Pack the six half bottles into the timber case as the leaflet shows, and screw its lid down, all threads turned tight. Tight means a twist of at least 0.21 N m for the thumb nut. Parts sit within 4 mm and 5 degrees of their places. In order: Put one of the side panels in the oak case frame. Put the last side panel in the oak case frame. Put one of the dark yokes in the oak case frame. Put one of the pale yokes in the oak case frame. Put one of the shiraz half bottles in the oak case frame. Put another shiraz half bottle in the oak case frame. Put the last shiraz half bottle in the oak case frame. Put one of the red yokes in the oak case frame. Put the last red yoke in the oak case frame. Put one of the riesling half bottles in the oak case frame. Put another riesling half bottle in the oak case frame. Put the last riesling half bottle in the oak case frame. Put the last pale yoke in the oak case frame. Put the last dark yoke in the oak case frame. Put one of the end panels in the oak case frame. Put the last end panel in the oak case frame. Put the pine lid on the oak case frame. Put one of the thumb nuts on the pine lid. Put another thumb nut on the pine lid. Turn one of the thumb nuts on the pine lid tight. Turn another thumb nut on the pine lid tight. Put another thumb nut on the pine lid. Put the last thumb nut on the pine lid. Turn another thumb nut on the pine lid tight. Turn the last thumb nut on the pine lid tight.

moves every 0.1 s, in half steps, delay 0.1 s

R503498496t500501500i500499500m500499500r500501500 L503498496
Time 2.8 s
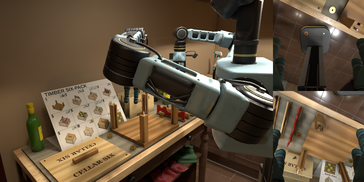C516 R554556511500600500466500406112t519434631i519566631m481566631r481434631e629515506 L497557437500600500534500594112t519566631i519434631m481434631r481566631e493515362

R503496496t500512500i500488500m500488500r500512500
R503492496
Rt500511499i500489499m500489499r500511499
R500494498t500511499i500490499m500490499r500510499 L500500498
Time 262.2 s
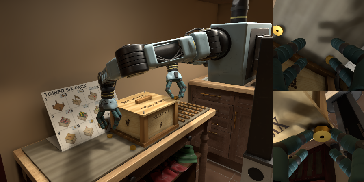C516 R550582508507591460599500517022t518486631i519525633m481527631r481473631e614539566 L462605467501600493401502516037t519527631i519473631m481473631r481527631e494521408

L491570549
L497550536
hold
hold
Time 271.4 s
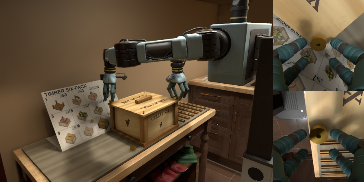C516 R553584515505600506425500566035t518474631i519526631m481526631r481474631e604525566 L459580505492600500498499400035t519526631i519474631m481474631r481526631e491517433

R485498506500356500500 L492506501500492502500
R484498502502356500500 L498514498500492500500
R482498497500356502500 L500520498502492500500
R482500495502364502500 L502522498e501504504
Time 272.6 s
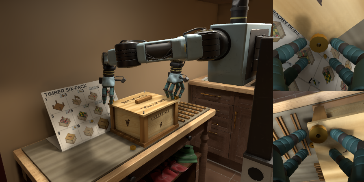C516 R548584515495600507417500445033t518475631i519524632m481525631r481475631e603519566 L458584504492600499505500400033t519524631i519475631m481475631r481525631e491518434

R504498499502504500500t500505499i500492498m500492498r500508498 L504496501500504500500t500496499i500506499m500507499r500493499
R504498501502510500500t500506500i500494500m500495500r500505500 L504496503500510500500t500496500i500503500m500504500r500496500
R506498501500518500500t500504500i500499500 L504496503500518500500t499500500i500504500m500504500r500495500
R510498501500542500500t500499500i500502500m500497501r500503501 L505496507500542500500t500501500i500499500m500504500r500496500
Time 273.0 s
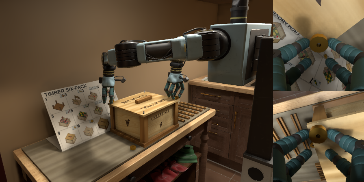C516 R548584515495600507415500447024t518480631i519520631m481519630r481482631e603519566 L458584505492600499503500400025t519521631i519479631m481481631r481519631e491518434

R514500504500570500500t500501499i500499499 L506498511500572500500i500498500m500504500r500496500
R518500503500604500500t500505498i500492498m500495498r500505498 L508498515500606500500t500496499i500503499m500502499r500497499
R522498501500628500500t500509498i500486496m500491496r500510496 L511498518502630500500t500492498i500510497m500506497r500493497
R525498498500644500500t500511497i500484495m500488495r500513495 L515498518502646500500t500489497i500515495m500511495r500488495
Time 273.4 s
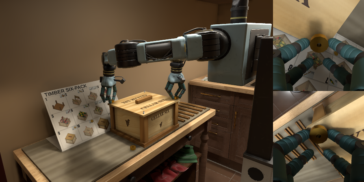C516 R550584516499600508402500483022t518481630i519519631m481515630r481485630e603520566 L458584506492600502465500407024t519521631i519480630m481485630r481515630e491518434

R525498494500652500500r500509496 L520498517502654500500i500513496
R526498490500654500500i500484495e507532497 L522496513500658500500t500490497i500513496m500507498
R522500487500656502500 L525496508500658500500
R519500483500656502500 L526496504500658500500
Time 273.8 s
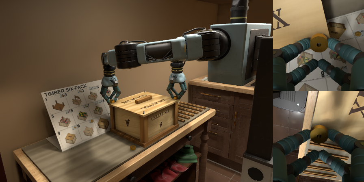C516 R553583515505600507419500558021t518483631i519520631m481507627r481494627e604523566 L460584509497600508408500461021t519519630i519482630m481493627r481506627e491518434

R515500480500654500500 L528498500502658500500
R511498479500654500500 L527498494502658500500
R507498477500654500500 L526498490502658500500
R503498478500656500500 L522498485500658500500
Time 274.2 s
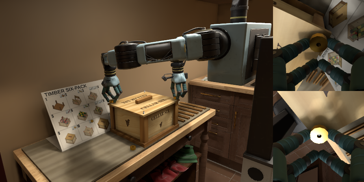C516 R555584512508600501487500599021t518483631i519520631m481507627r481493627e605528565 L464584509504600508409500542021t519518630i519481630m481493627r481506627e491519434

R499498478500656500500 L519498483500660500500e501494508
R495498479500656500500 L515496480500660500500
R491498480500654500500 L511496477502660500500
R488498484500654502500 L506496477502658500500
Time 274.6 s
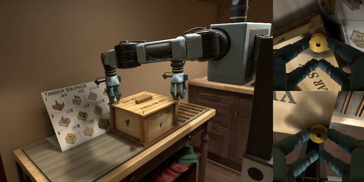C516 R553584508506600495572500569021t518482631i519519631m481507627r481493627e606533564 L467584506509600501482500598021t519518630i519481631m481493627r481506627e491518434

R486498488500654502500 L502498476502658500500
R483498493498656502500e508534489 L495496479500658500500
R482498497498656502500 L491496480500660500500
R482498501500656502500 L488496484500660500500
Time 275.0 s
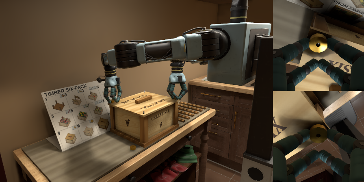C516 R551584507500600492600500505021t518482631i519518631m481507627r481493627e607536563 L466584502508600496552500585021t519518630i519481631m481493627r481506627e491518434

R483498506500654500500 L484498487500660500500
R484498510500654500500 L481498491502658500500
R488498514500656502500 L480498497502658500500t500492498i500515495
R491498517500656502500 L480496501502658500500
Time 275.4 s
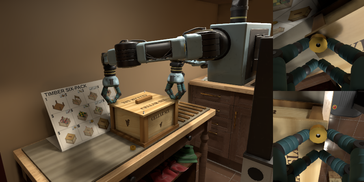C516 R547584508495600494572500430021t518481631i519518631m481507627r481493627e608541561 L463584500502600492598499517021t519518630i519481631m481493627r481506627e491518434

R495498519500656502500e501514492 L481496505500658500500
R499498520500656502500e501512492 L484496512500660502500e501492506
R503498521500648500500 L486498514500652502500e501492504
R504498515500610500500 L492496513502612500500
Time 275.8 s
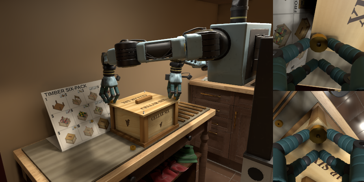C516 R546584512492600500497500400021t518481631i519518631m481507627r481493627e608544559 L459584501495600493579499438021t519519631i519482631m481493627r481506627e491517434

L497498508500566500500
hold
hold
hold
